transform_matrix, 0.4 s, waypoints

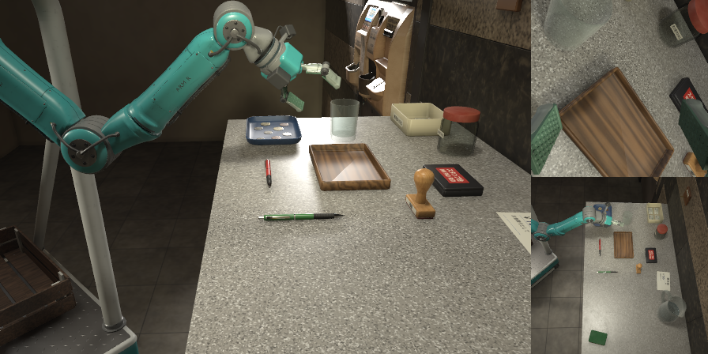R 884 550 132, 39 66 -64, 82 7 57, 96. Camera 1429 -182 360, -63 65 -41, 72 69 -2
matrix: -0.421 0.817 0.394 0.884 0.750 0.069 0.658 0.550 0.510 0.572 -0.642 0.132; gripper: 0.096

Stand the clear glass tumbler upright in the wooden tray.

matrix: 0.102 0.944 0.313 0.864 0.622 -0.306 0.721 0.635 0.776 0.121 -0.618 0.129
